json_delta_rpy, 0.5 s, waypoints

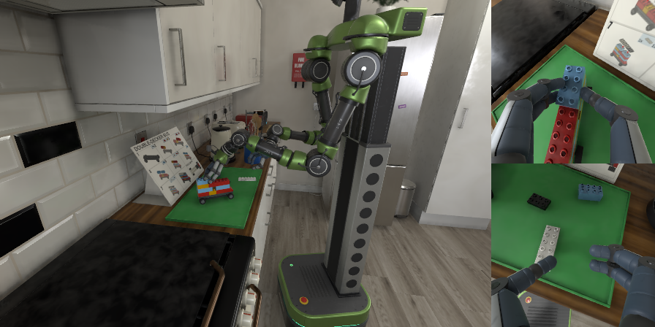R 425 -137 976, 67 -3 -74, 16 -97 18, 43, tips 0 -31 130, 12 30 131, -12 29 131. L 650 113 1024, 57 45 -68, 41 -88 -24, 23, tips 0 17 143, 12 -21 145, -12 -25 146. Base. Camera 558 1092 1460, -8 -93 -35, -100 9 0

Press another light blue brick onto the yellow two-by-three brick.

{"right": {"position": {"x": 1.1, "y": 0.0, "z": -0.3}, "rotation": {"roll": 0.0, "pitch": 0.1, "yaw": 0.0}, "grip": 0.35, "thumb": {"thumb_x": 0.0, "thumb_y": -0.1, "thumb_z": -0.1}, "index": {"index_x": 0.0, "index_y": -0.1, "index_z": 0.1}, "middle": {"middle_x": 0.0, "middle_y": 0.6, "middle_z": -0.5}}, "left": {"position": {"x": -2.3, "y": 0.8, "z": -19.7}, "rotation": {"roll": 0.4, "pitch": 1.7, "yaw": 0.0}, "grip": 0.06, "thumb": {"thumb_x": 0.0, "thumb_y": -23.4, "thumb_z": -10.6}, "index": {"index_x": 0.0, "index_y": 20.5, "index_z": -7.0}, "middle": {"middle_x": 0.0, "middle_y": 25.9, "middle_z": -9.0}}, "base": {"forward": 0.0, "left": -0.1, "turn_left": 0.0}}
